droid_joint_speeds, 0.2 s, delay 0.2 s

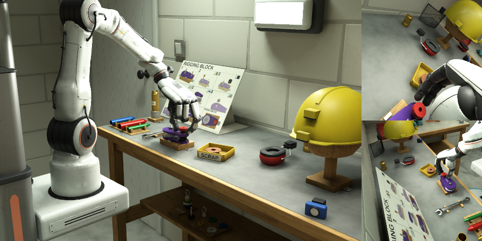R joints -20 6 114 -63 83 88, 533 29 82, -2 0 -100, 26 -97 0, 39, tips 21 36 176, 33 97 178, 8 97 177, -14 57 94, -30 55 85. Torso joints 457. Base. Camera -511 -1127 533, 64 72 -26, 74 -67 -1

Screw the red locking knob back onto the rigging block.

[0.33, -0.43, 0.44, 0.47, -1.29, -1.07, 0.71, 0.000, 0.000, 0.000, 0.000, 0.000, 0.000, 0.000, 0.000, 0.000, 0.000, 0.000, 0.000, 0.000, 0.000, 0.000, 0.000, 0.000, 0.000, 0.00]
